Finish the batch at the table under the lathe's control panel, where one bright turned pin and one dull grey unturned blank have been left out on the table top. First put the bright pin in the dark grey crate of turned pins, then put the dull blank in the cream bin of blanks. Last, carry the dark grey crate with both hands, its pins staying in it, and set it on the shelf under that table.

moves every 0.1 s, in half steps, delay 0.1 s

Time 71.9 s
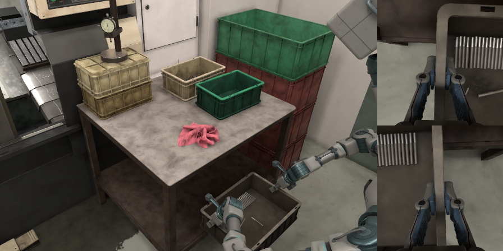C534 R617786527469589534574499567011e705704523 L533786476469589534574500567012e551716380

R497498505e487506495 L495498505
Re490502498
hold
L501490496
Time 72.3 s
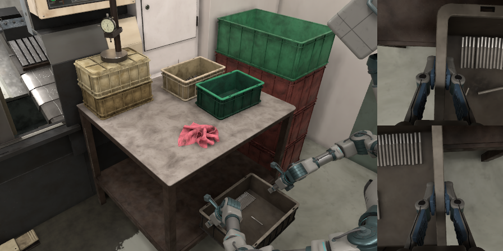C534 R616788529470589534574499567011e705705523 L532788478469589534574500567012e552717381

hold
Le516524501
Le531546499
L502492498e537552500
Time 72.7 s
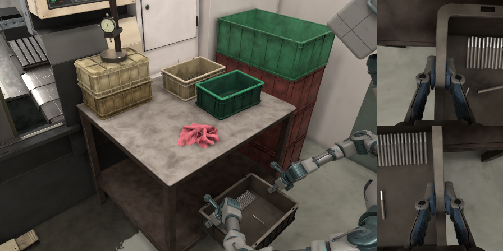C534 R616788529470589534574499567011e704704523 L532788478469589534574500567012e555721380

Le536550502
L504490499502502502500e540548505
Le543546507
Le546544512
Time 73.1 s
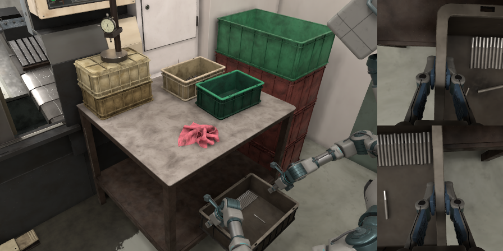C534 R616788529470589534574499567011e704705523 L532788478469589534574500567012e561729380

Le548544515
L504490501e549542519
Le553538522
Le543528520
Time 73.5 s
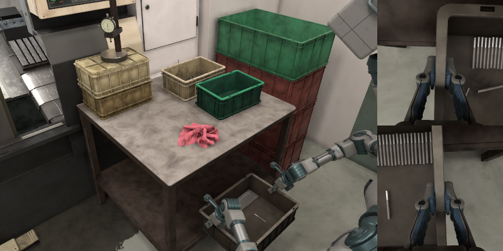C534 R616788529470589534574499567011e704705523 L532788478469589534574500567012e571739381

hold
hold
hold
hold
